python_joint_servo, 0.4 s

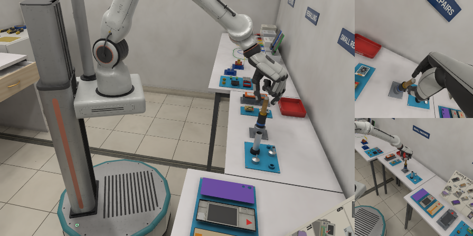R joints 25 19 106 -29 22 26, 647 -280 169, 2 -1 -100, 80 -60 2, 18, tips 21 39 176, 21 95 178, 9 63 94, -14 58 83, -31 57 76. Torso joints 517. Camera 97 -1083 621, 20 83 -52, 98 -21 3
arm.servo_j([0.433, 0.324, 1.855, -0.507, 0.383, 0.460])
arm.gripper.move(0.018)
arm.move_thumb(0.021, 0.039, 0.176)
arm.move_index(0.021, 0.095, 0.178)
arm.move_middle(0.009, 0.063, 0.094)
arm.move_ring(-0.014, 0.058, 0.083)
arm.move_little(-0.031, 0.057, 0.076)
torso.move(0.517)

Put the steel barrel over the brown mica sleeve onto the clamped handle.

arm.servo_j([0.435, 0.274, 1.820, -0.449, 0.474, 0.349])
arm.gripper.move(0.025)
arm.move_thumb(0.021, 0.034, 0.176)
arm.move_index(0.021, 0.099, 0.178)
arm.move_middle(0.008, 0.062, 0.102)
arm.move_ring(-0.014, 0.057, 0.092)
arm.move_little(-0.031, 0.057, 0.081)
